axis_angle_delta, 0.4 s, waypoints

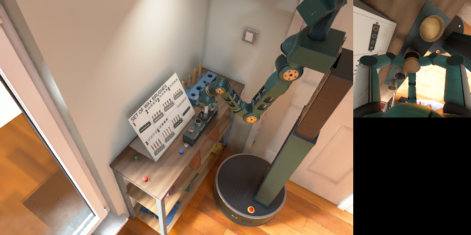R 400 122 121, 0 0 -100, -100 2 0, 32, tips 0 -25 136, 21 12 135, -21 12 136. Base. Camera 18 1042 1233, 34 -54 -77, -84 -54 1

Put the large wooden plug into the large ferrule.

position: 0.0 0.0 -1.3; rotation: 0.86 -0.18 -0.47 0.1; gripper: 1.7; thumb: 0.0 0.8 -0.4; index: -1.1 -0.7 -0.6; middle: 1.2 -0.7 -0.7
base: 0.0 0.0 0.0
